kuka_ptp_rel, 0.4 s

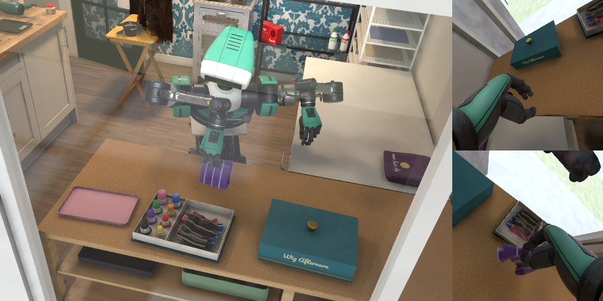R joints 145 23 -102 71 94 -92 68, 646 -101 1000, -17 7 -98, 91 -38 -18, 0, tips 15 35 125, 22 50 125, 6 50 127, -10 43 56, -22 42 51. L joints 149 77 -92 122 89 -91 49, 492 278 990, -1 -1 -100, -100 -7 1, 24, tips 15 -27 124, 24 -66 125, 6 -66 125, -10 -40 66, -22 -39 59. Torso joints 88. Base. Camera 1904 -304 1993, -79 15 -59, 13 99 7

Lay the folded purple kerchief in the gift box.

R: PTP_REL {A1 -3.98, A2 1.14, A3 -0.09, A4 1.15, A5 -0.35, A6 1.66, A7 0.67}
L: PTP_REL {A1 0.02, A2 0.08, A3 0.03, A4 0.05, A5 0.02, A6 -0.02, A7 -0.03}
L: GRIP(24.4)
